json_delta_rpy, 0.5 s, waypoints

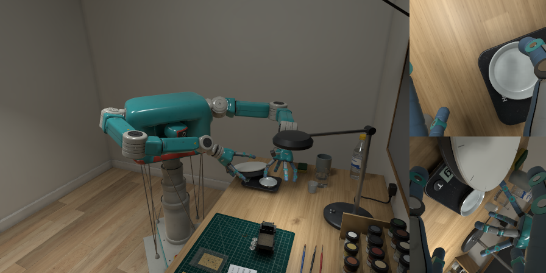R 384 257 106, 15 79 -59, 48 47 74, 126, tips 0 -73 123, 72 0 123, 0 72 123, -72 0 123. L 485 388 70, 21 -27 -94, -39 -90 17, 113, tips 0 63 124, 97 0 108, 0 -63 124, -96 0 108. Camera 1367 -229 666, -89 28 -35, 32 95 -5

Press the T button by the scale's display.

{"right": {"position": {"x": 35.4, "y": 42.8, "z": -8.5}, "rotation": {"roll": 0.0, "pitch": -0.1, "yaw": 0.0}, "middle": {"middle_x": 0.0, "middle_y": -0.1, "middle_z": 0.0}}, "left": {"position": {"x": 33.4, "y": 10.1, "z": -29.5}, "rotation": {"roll": 0.1, "pitch": 0.0, "yaw": 0.0}, "grip": 0.66, "thumb": {"thumb_x": 0.0, "thumb_y": -11.8, "thumb_z": 0.1}, "index": {"index_x": -0.1, "index_y": 0.0, "index_z": 0.2}, "middle": {"middle_x": 0.0, "middle_y": 19.7, "middle_z": -0.8}, "ring": {"ring_x": 0.1, "ring_y": 0.0, "ring_z": 0.1}}}
